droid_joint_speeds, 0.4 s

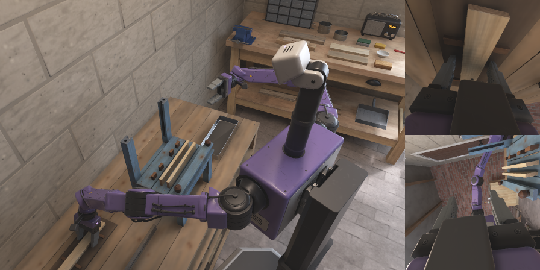R joints 95 58 79 89 28 -77 14, 528 -126 410, -10 100 0, 0 0 -100, 66. L joints 86 40 39 42 -52 -72 -48, 549 570 28, -14 35 -93, -94 -35 1, 64. Torso joints 780. Base. Camera -212 657 1196, 51 -51 -69, -70 -71 0

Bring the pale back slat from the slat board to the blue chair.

[0.00, -0.01, 0.00, -0.01, 0.00, 0.00, 0.00, 0.40, -0.01, -0.01, 0.01, -0.02, 0.01, -0.01, -0.01, 0.74, 0.000, 0.000, 0.000, 0.000]
